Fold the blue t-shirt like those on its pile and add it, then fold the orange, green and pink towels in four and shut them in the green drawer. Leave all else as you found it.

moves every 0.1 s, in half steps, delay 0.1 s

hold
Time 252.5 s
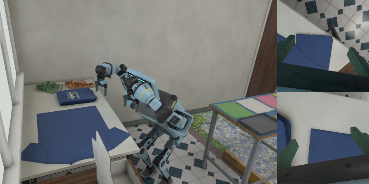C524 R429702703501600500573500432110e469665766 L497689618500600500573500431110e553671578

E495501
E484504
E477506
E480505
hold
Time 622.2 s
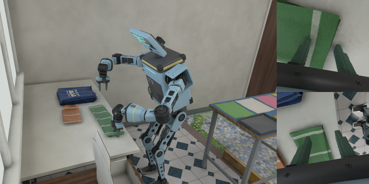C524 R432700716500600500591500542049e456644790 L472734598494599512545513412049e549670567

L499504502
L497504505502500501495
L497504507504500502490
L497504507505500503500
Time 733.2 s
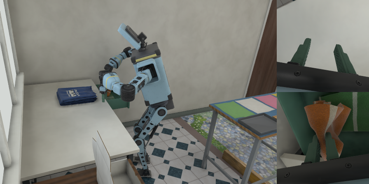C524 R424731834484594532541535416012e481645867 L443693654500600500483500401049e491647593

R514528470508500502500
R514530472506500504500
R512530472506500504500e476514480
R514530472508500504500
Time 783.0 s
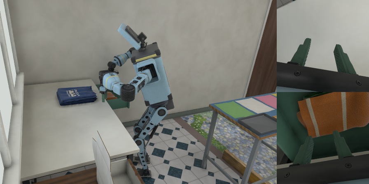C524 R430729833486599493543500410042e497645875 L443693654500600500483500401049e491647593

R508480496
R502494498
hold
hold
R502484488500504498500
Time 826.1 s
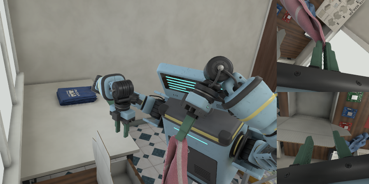C524 R490638461500600501573500432042e459608527 L533584382458585468452449428005e612585371

B460488483
B451487480
B445485477
B440484474
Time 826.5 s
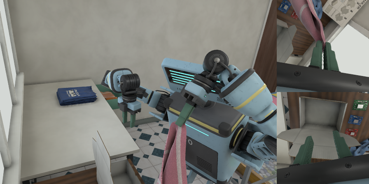C524 R498638483500600500569500428042e469608548 L537584403456585470448449431005e614585385

B437483473
B435482473
B436482473
B439484474
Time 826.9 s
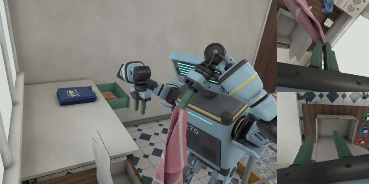C524 R512638516500600500563500423042e487608581 L544584432454585474443449436005e620585408

B444485476
B451487479
B459489482
B469491486
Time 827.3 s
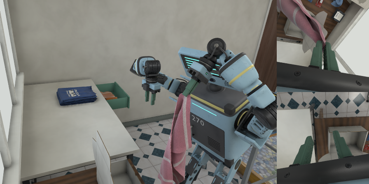C524 R526638543500600500558500419042e507608611 L553584457452585477439449440005e626585428

B479493491
B490497496
B498499499
B501498500
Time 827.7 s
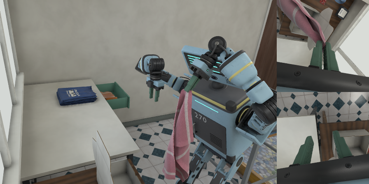C524 R531638552500600500556500417042e515608623 L556584466451585478437449441005e629585437

B500495500
B499492499
B499490498
B499488498
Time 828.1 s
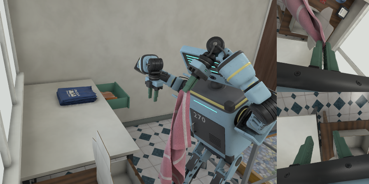C524 R530638553500600500556500417042e514608624 L554584467451585479437449441005e628585438

B498486498
B498484498
B498482498
B499480497
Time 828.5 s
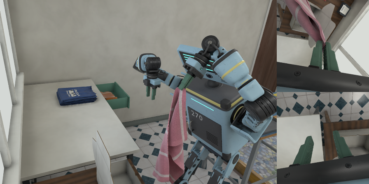C524 R527638559500600500555500417042e512608630 L550584472451585479437449442005e624585443

B499478497
B498476497
B498474497
B498472496
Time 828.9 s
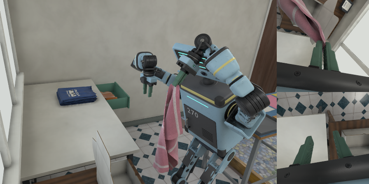C524 R522638568500600500555500416042e508608639 L545584482451585479436449442005e619585452

B498470496
B498469496
B498467496
B497466495
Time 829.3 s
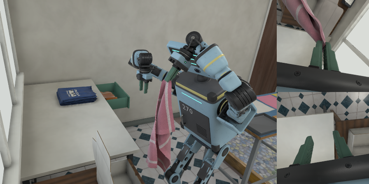C524 R516638581500600500554500416042e503608652 L537584494451585480436449443005e611585463

B497465495
B497464495
B497463495
B497462495
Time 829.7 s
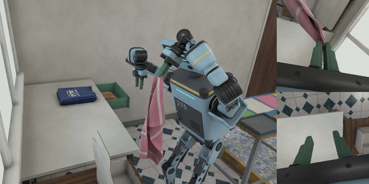C524 R509638597500600500552500415042e497608667 L529584509450585481435449444005e603585476

B497461495
B497460495
B497460495
B497459494
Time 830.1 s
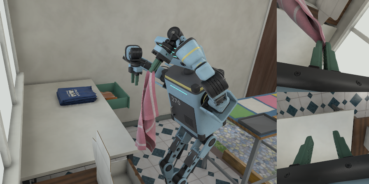C524 R501638613500600500551500414042e490608684 L520584526450585481434449445005e593585492

B497459494
B497459495
B497459495
B497460494
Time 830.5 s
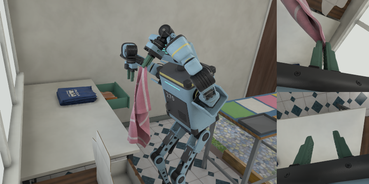C524 R493638631500600500550500413042e484608702 L511584543450585482433449446005e584585508

B497460494
B497460495
B497460495
B497461495
